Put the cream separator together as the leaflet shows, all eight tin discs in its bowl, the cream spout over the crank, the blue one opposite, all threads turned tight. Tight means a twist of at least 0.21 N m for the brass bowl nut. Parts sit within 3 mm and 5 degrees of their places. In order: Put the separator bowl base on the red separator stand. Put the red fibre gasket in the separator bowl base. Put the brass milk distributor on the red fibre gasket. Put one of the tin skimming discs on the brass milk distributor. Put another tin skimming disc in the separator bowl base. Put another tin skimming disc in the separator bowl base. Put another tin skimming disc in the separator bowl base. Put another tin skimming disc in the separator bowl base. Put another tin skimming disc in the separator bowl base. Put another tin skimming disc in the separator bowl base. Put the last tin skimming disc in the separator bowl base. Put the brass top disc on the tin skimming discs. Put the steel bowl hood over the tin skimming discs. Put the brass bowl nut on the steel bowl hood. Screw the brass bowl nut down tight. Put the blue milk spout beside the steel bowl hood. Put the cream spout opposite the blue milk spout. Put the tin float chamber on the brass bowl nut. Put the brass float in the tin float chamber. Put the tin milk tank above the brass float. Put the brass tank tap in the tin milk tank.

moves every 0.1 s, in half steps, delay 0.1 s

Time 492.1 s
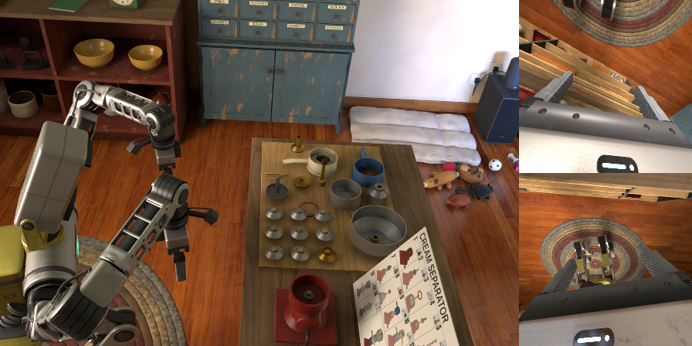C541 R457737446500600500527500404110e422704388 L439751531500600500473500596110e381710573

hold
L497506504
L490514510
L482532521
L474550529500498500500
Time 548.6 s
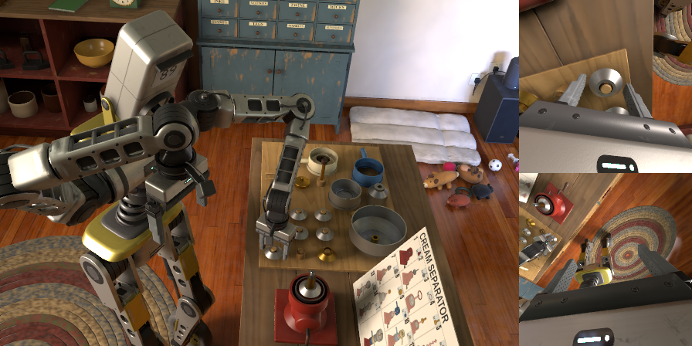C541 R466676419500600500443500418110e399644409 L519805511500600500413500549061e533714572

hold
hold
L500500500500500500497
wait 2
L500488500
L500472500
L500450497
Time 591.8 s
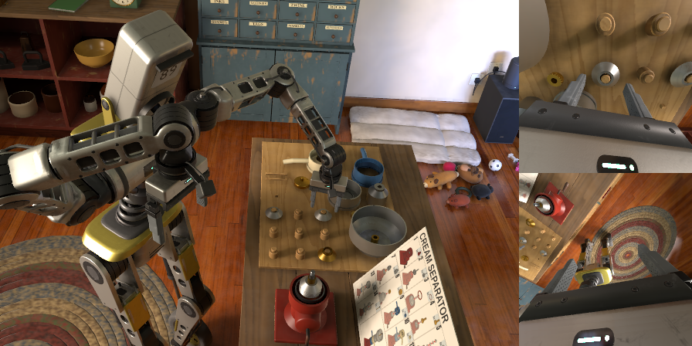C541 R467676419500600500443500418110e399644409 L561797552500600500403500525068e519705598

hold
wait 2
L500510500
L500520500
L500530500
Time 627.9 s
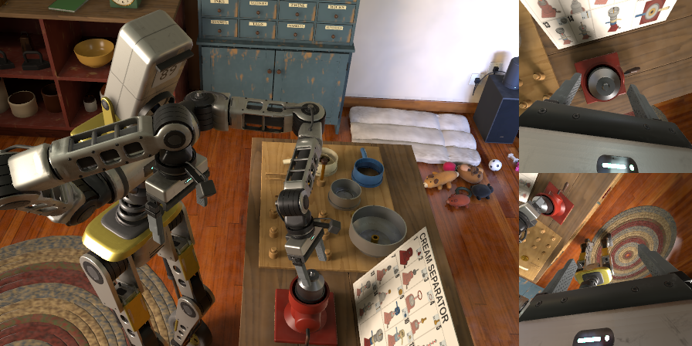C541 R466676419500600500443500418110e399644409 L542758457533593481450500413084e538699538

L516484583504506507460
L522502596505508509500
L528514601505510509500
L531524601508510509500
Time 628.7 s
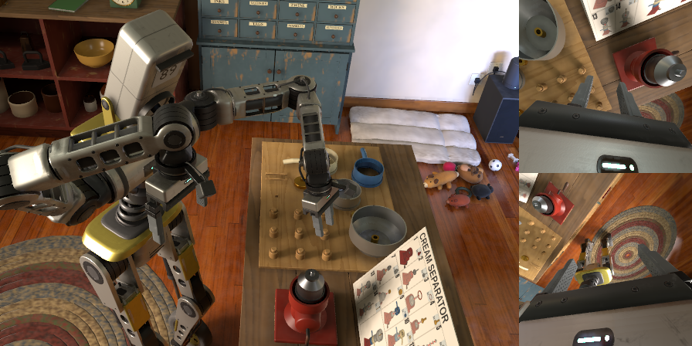C541 R467676419500600500443500418110e399644409 L552759495520597485440500420044e533700575

L543538594508510509500e472510554
L546538591508510509500
L549540592509510508500
L549540589508510506500
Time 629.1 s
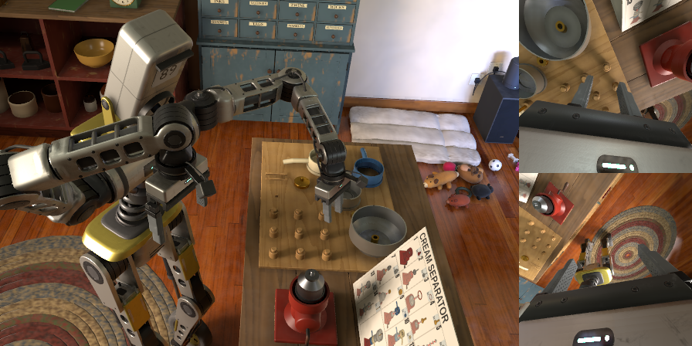C541 R466676419500600500443500418110e399644409 L562766515512599489434499424044e527701587

L551542588508510506500
L552544586508510506500
L554548582508510506500
L556550578508508506500
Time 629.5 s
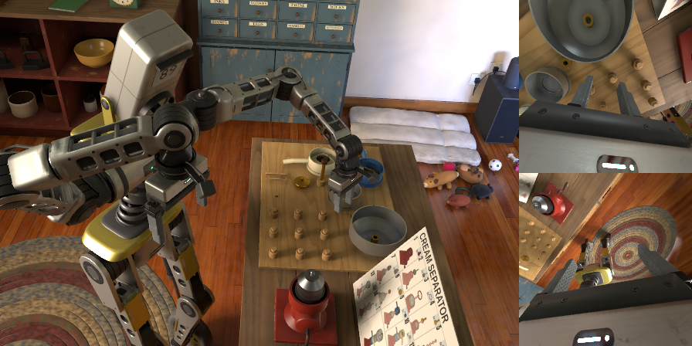C541 R466676419500600500443500418110e399644409 L572776534506600494429500429044e524704591

L557556573507508505500
L556562565505508503500
L547566552505506503500
L532564533e518520462
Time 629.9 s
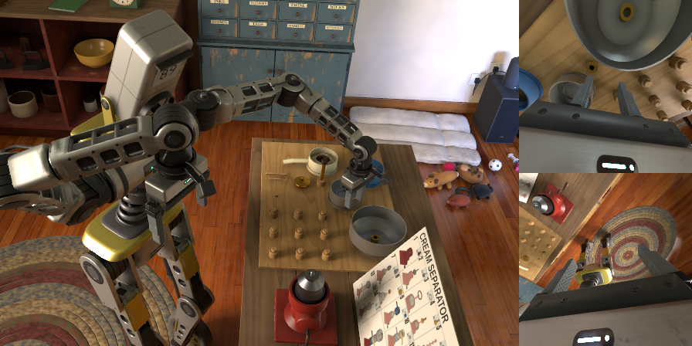C541 R466676419500600500443500418110e399644409 L584788550501600498425499434044e527707587

L517554515502502499500e513516471
L507540505e507518484
L501526502e502512490
L501510502500500500500e502504496
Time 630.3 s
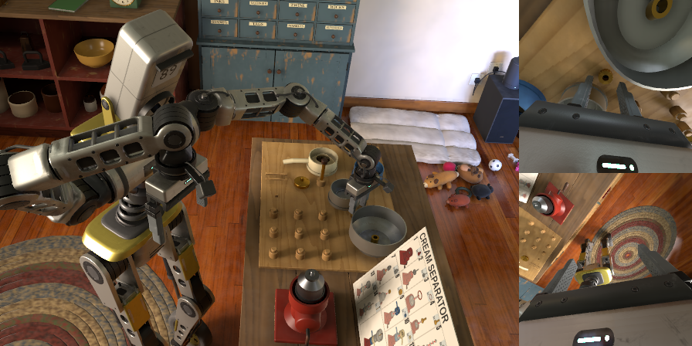C541 R466676419500600500443500418110e399644409 L589799554500600500424500435044e530712581

hold
hold
hold
hold
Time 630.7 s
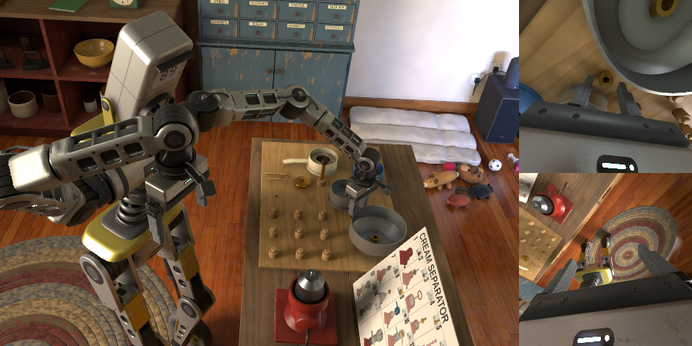C541 R466676419500600500443500418110e399644409 L589801555500600500424500435044e530713580

L499508498
L499516498
L499526498
L500528500
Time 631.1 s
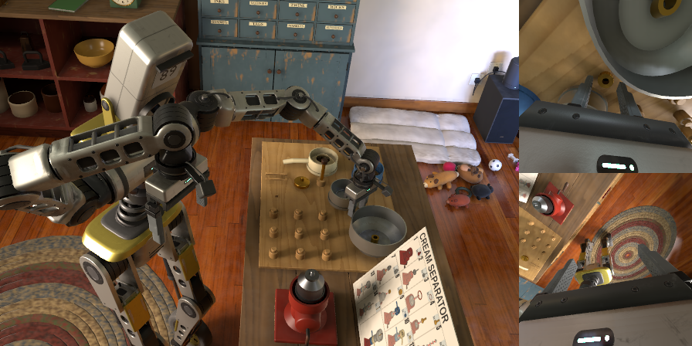C541 R466676419500600500443500418110e399644409 L589803554500600500424500435044e530713579

L500524500
L500516500
L500508500
hold
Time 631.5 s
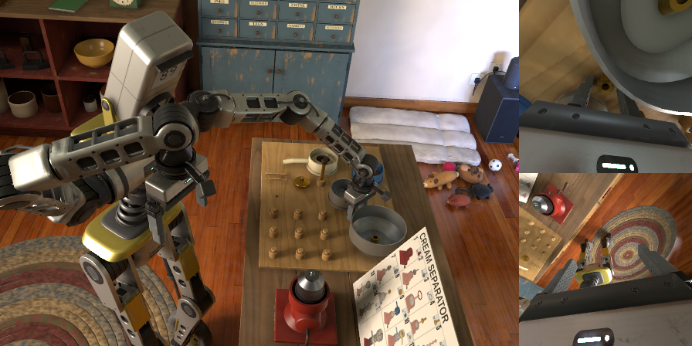C541 R466676419500600500443500418110e399644409 L589808554500600500424500435044e531716577

hold
L500500500500500500479
hold
hold
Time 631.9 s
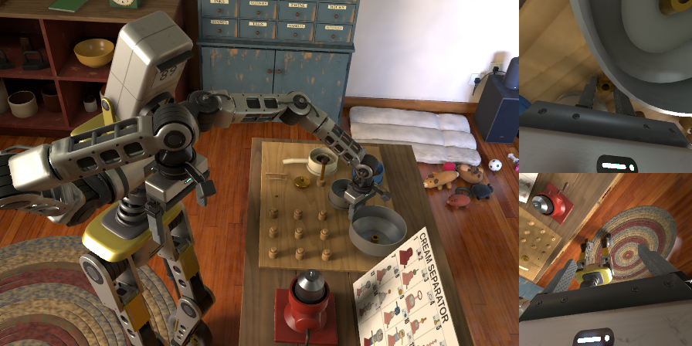C541 R466676419500600500443500418110e399644409 L589808554500600500424500435028e531716577

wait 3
L500488500
L500472500
L496448498
L491428492
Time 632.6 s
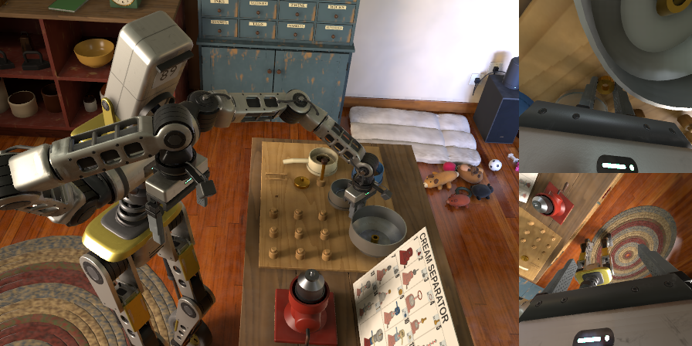C541 R467676419500600500443500418110e399644409 L589805554500600500424500435028e530715578

L481414480
L468408467
L456414453
L448424439
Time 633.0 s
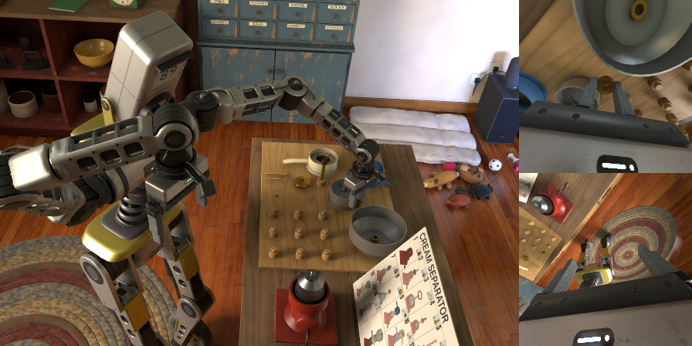C541 R467676419500600500443500418110e399644409 L585788550500600500424500435028e527707586

L445438426
L441448419
L442456413
L444460412e518486472
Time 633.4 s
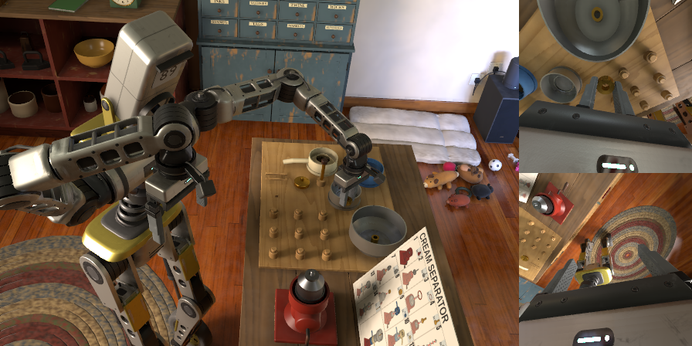C541 R466676419500600500443500418110e399644409 L573774536500600500424500435028e526703589

L445464408e524486463
L447466407e525486451
L448468405e527488442
L452468403
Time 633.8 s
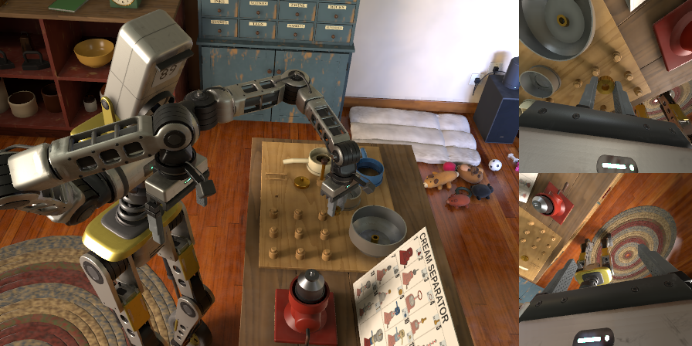C541 R466676419500600500443500418110e399644409 L561766516500600500424500435028e531700581

L453470401
L457472400
L459472399
L462472397
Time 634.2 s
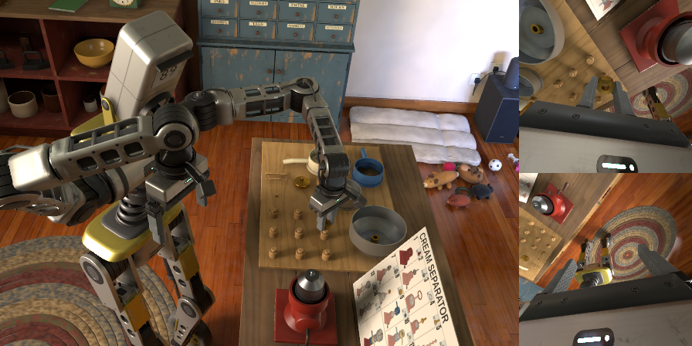C541 R466676419500600500443500418110e399644409 L551759495500600500424500435028e536698566

L466472396
L469476396e502484401
L474480402e495486406
L479488411e490494415
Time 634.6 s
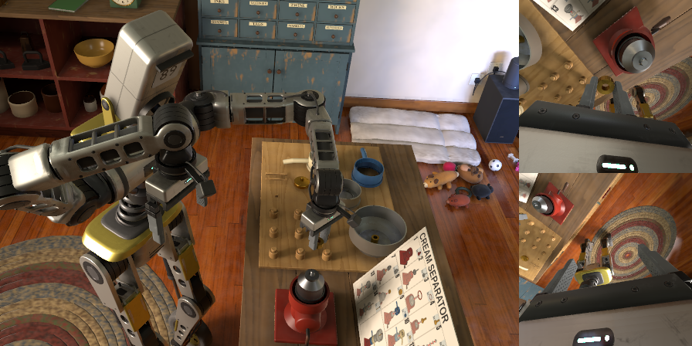C541 R467676419500600500443500418110e399644409 L544753473500600500424500435028e538695545

L487504433e489502436
L495518455
L498524478
L499524493
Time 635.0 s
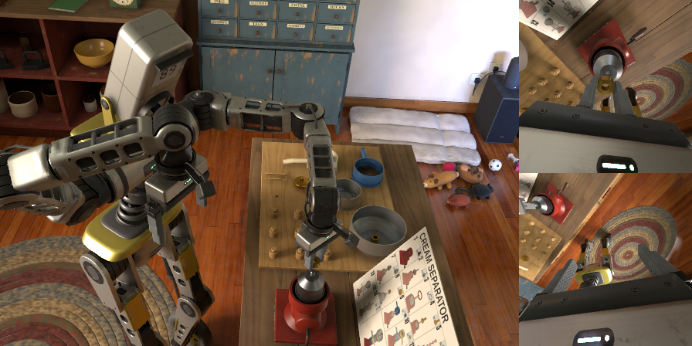C541 R466676419500600500443500418110e399644409 L541754458500600500424500435028e536695530

L500516500
hold
hold
hold
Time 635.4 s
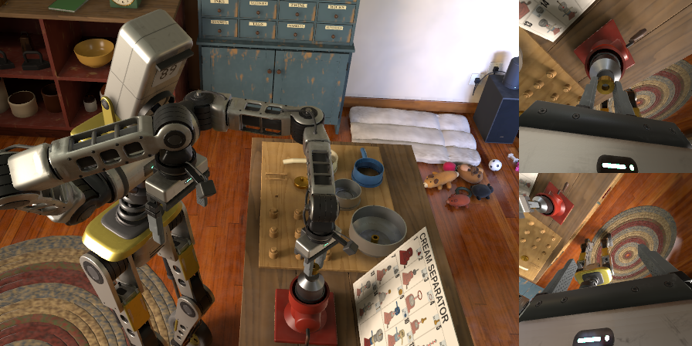C541 R466676419500600500443500418110e399644409 L540757457500600500424500435028e536697529

hold
L500502500
L500506500
L500510500
L500510500
L500510500
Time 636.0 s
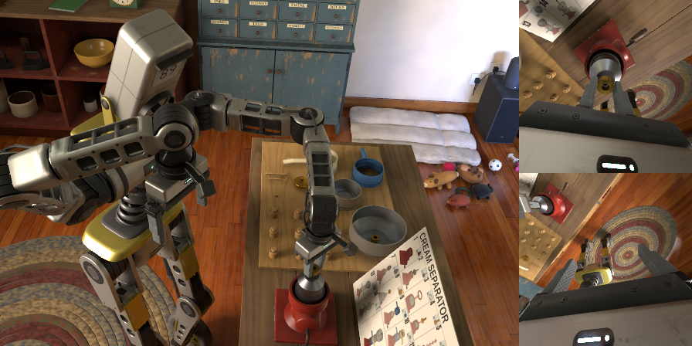C541 R466676419500600500443500418110e399644409 L540759457500600500424500435028e536698529

L498508501
hold
L500502500
hold
hold
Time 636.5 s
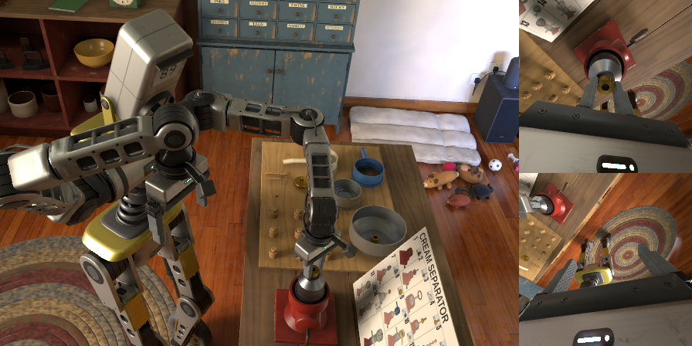C541 R466676419500600500443500418110e399644409 L540760457500600500424500435028e536698529

L500502500500544500500
L500502500500588500500
L500502500500608500500
L500502500500610500500
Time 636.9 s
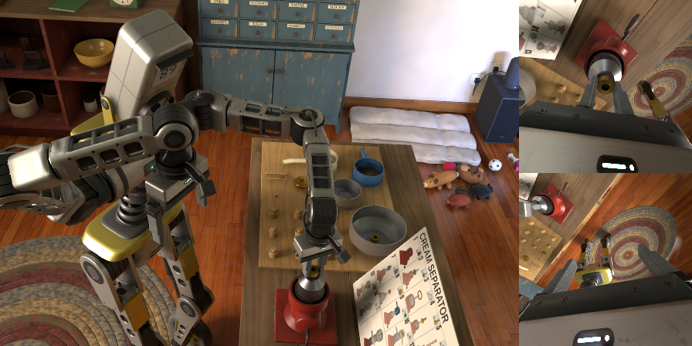C541 R466676419500600500443500418110e399644409 L540760457500600500404500471028e536699529

L500502500500610500500
L500502500500608500500
L500502500500608500500
L500502500500610500500
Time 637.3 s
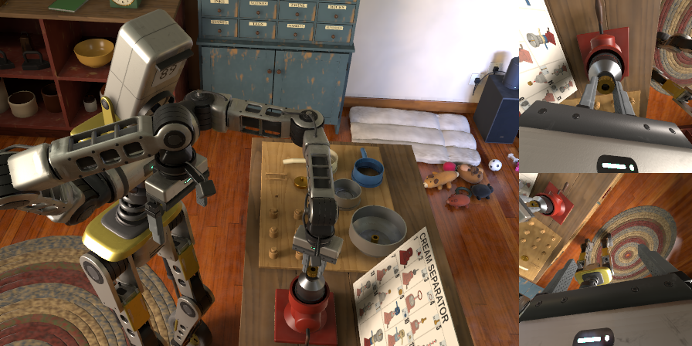C541 R466676419500600500443500418110e399644409 L540760457500600500413500549028e536700529

L500502500500610500500
L500502500500610500500
L500502500500610500500
L500502500500608500500
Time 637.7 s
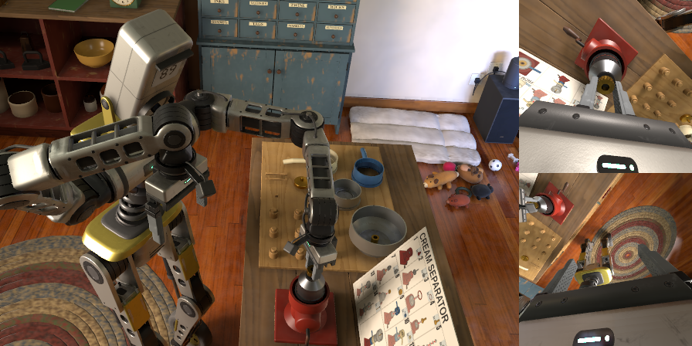C541 R466676419500600500443500418110e399644409 L540760457500600500475500597028e536700529

L500502500500608500500e499494498
L500502500500610500500
L500502500500610500500
L500502500500610500500
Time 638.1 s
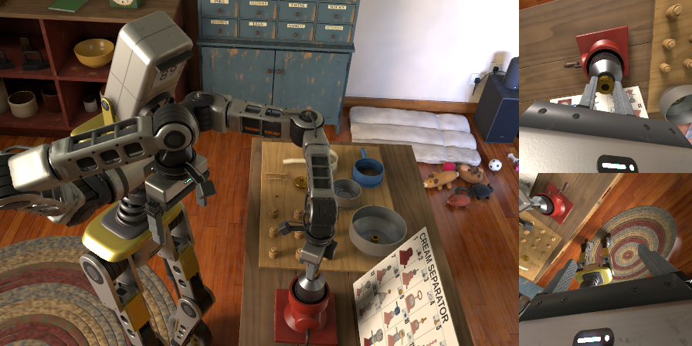C541 R466676419500600500443500418110e399644409 L540760457500600500552500586028e536700529

L500502500500610500500
L500502500500602500500
L500502500500564500500
L500500500500524500500
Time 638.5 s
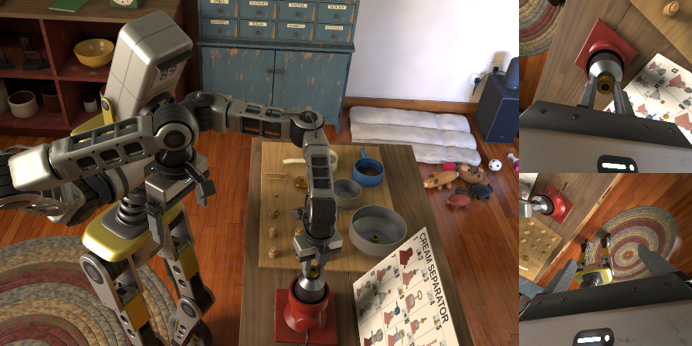C541 R466676419500600500443500418110e399644409 L540760457500600500596500528028e536700529

hold
hold
L500502500500500500510
L500502500500500500509
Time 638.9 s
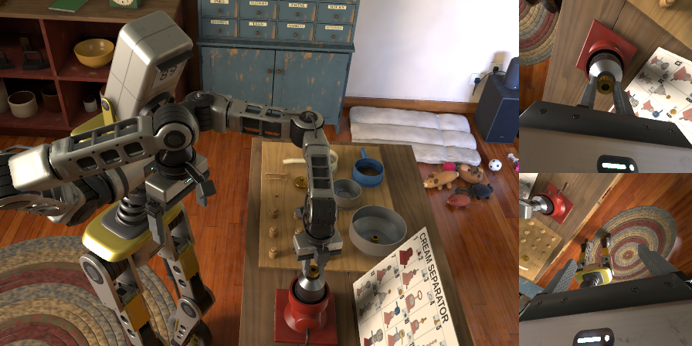C541 R466676419500600500443500418110e399644409 L540760457500600500597500523032e536700529

hold
hold
L502498499500492500500
L502498499500456500500
L499500498500418500500
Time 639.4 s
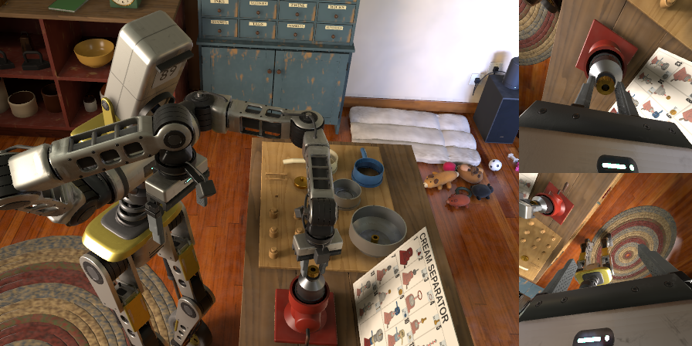C541 R466676419500600500443500418110e399644409 L540760457500600500597500525037e536701529

L499500498500400500500
L500500500500396500500
L500500500500394500500
L500500500500394500500e500494503
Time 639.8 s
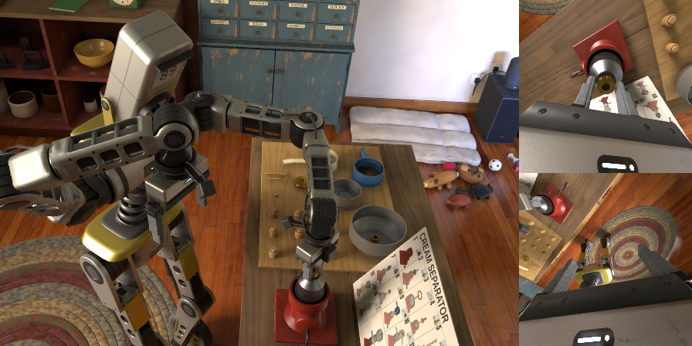C541 R466676419500600500443500418110e399644409 L540760457500600500560500580037e536701529

L500500500500396500500
L500500500500396500500
L500502500500394500500
L500500500500394500500
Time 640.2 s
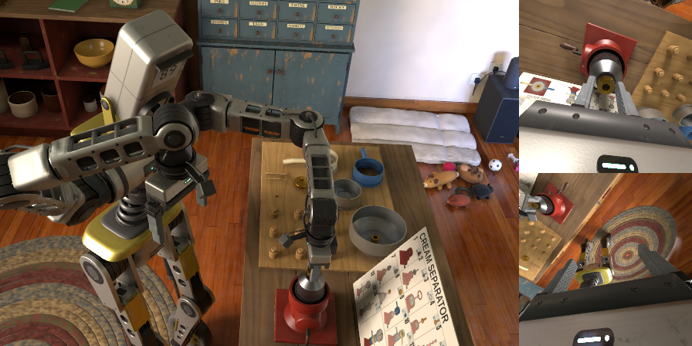C541 R466676419500600500443500418110e399644409 L540760457500600500488500599037e536700529

L500500500500396500500
L500500500500396500500
L500500500499394498500
L500500500499394498500e500490500
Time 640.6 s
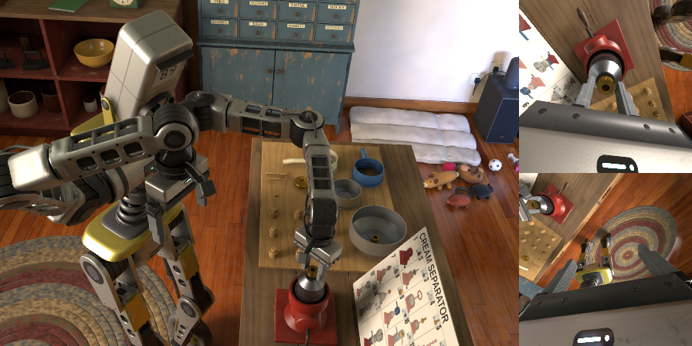C541 R466676419500600500443500418110e399644409 L540760457500600500422499562037e536700529

L500500500500396500500
L500500500500396500500
L500500500500394500500
L500500500500394500500
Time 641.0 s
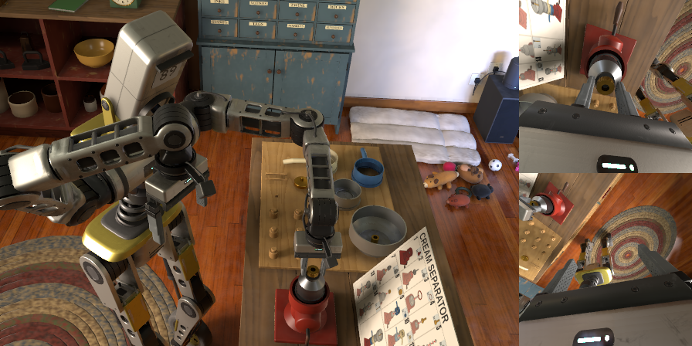C541 R466676419500600500443500418110e399644409 L540760457500600500400500490037e536699529

L500500500500394500500
L500500500500396500500
L500500500500396500500
L500500500500394500500
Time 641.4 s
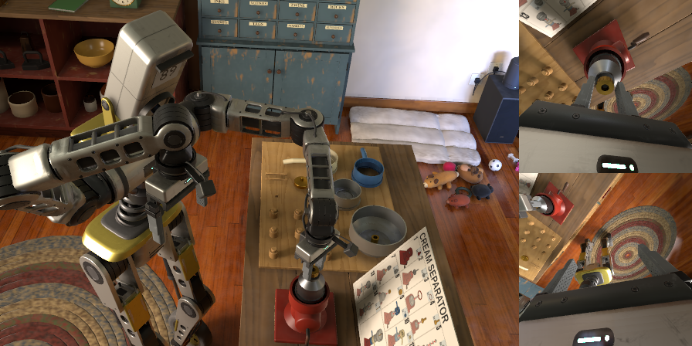C541 R466676419500600500443500418110e399644409 L540760457500600500436500423037e536699529

L500500500500394500500
L500500500500396500500
L500500500500396500500
L500500500500394500500e499488498
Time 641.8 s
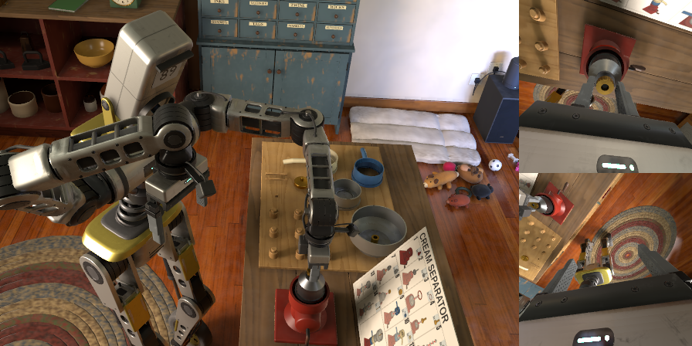C541 R466676419500600500443500418110e399644409 L540760457500600500508500400037e536698529

L500500500500394500500
L500498500500396500500
L498500501500396500500
L500500500500402500500
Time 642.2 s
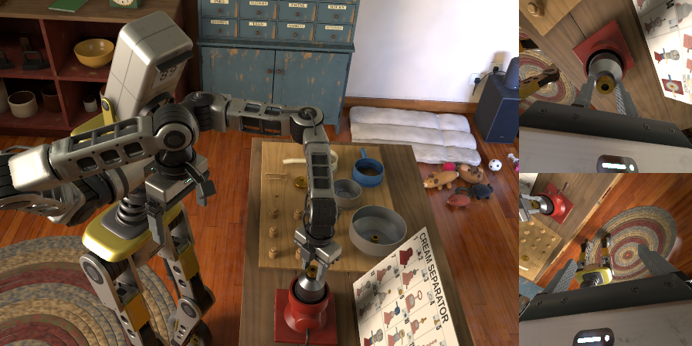C541 R466676419500600500443500418110e399644409 L540760457500600500575500434037e536697529

L500500500500438500500
L500500500500476500500
hold
L500500500500500500487
